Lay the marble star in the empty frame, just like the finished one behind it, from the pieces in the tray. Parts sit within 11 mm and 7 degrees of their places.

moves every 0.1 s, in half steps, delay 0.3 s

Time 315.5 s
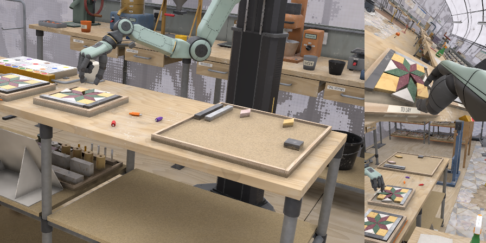C518 R417617722485598487427480435027t520525649i520588650m507552589r487549579e525586777

R488526491497500502500
R482510486493500508500
R483504488492500509500
R488504491493500508500
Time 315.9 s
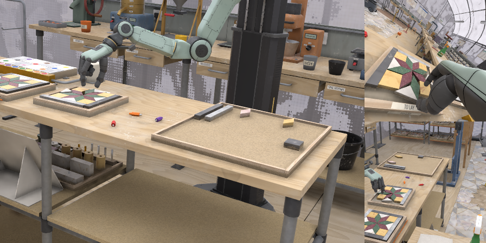C518 R417621722486598487428481434027t520525649i520588650m507552589r487549579e525586778

R488504491
R491502492497500502500
R494500495t501501500
R496498498
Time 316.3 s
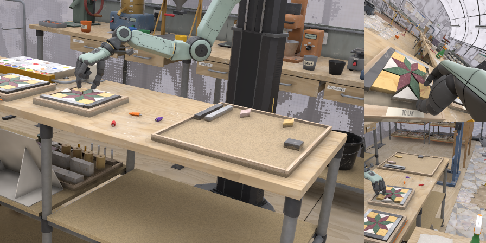C518 R414622720481597483429474435028t519523649i520588650m507552589r487549579e525586777

R500488500
R503476500t501502499
R501472502t500501499
R501476502
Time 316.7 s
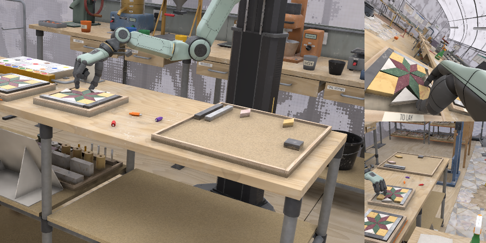C518 R412623718480596481429472435028t519523649i520588650m507552589r487549579e524586777

R500484500t500499500
R500494500t500499501
R500498500
hold
